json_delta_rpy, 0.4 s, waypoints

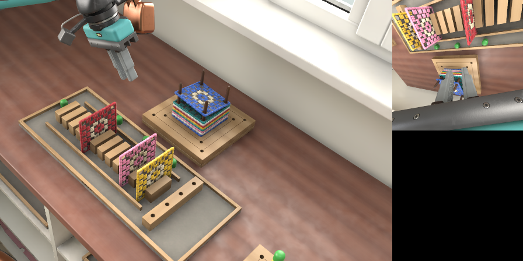R 576 -165 977, 9 -41 -91, 15 91 -40, 16. Camera -34 -667 1593, 64 33 -70, 55 -83 11

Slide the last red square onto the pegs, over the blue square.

{"arm": {"position": {"x": -94.1, "y": 23.0, "z": -44.1}, "rotation": {"roll": 22.9, "pitch": -3.7, "yaw": -0.7}}}
